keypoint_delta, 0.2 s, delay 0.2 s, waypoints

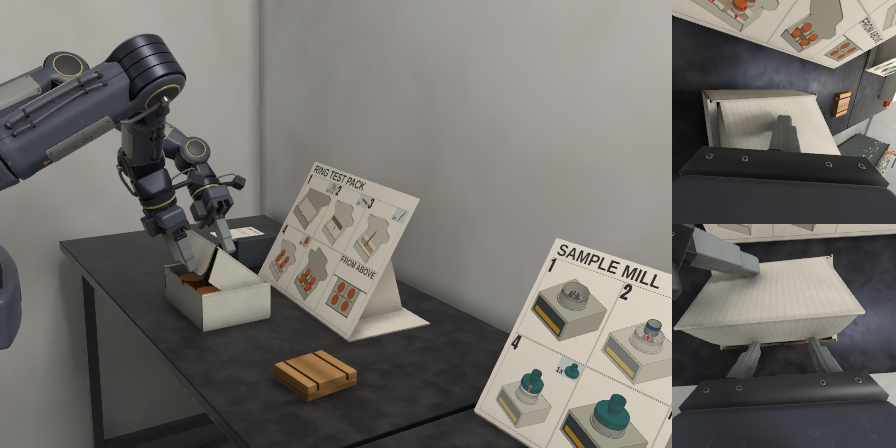R -294 464 1424, 29 94 18, 53 0 -85, 70. L -218 466 1517, 41 78 -47, 42 -62 -66, 0. Base. Camera 587, 1 26 97, 100 -2 0

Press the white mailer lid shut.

R500513502500500500500500500 L496506497498501499498501499 B500500500
